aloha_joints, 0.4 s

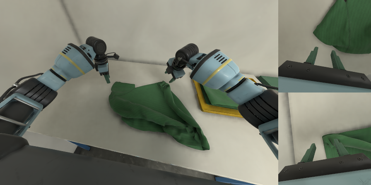R joints 106 19 -72 67 -118 77 -72, 700 -108 100, 38 13 -92, -81 -44 -39, 61. L joints 99 33 -56 71 66 -104 -37, 627 281 93, 2 -1 -100, -92 -39 -1, 44. Torso joints 386. Base. Head 9 49. Camera 199 12 486, 65 10 -75, 15 -99 0
[1.721, 0.567, -0.979, 1.235, 1.154, -1.811, -0.641, 0.40, 1.846, 0.327, -1.248, 1.177, -2.052, 1.350, -1.250, 0.55, 0.386, 0.000, 0.000, 0.000, 0.152, 0.851]

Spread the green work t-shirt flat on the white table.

[1.741, 0.522, -1.004, 1.169, 1.148, -1.810, -0.741, 0.40, 1.845, 0.281, -1.245, 1.107, -2.065, 1.317, -1.227, 0.55, 0.386, 0.000, 0.000, 0.000, 0.151, 0.851]
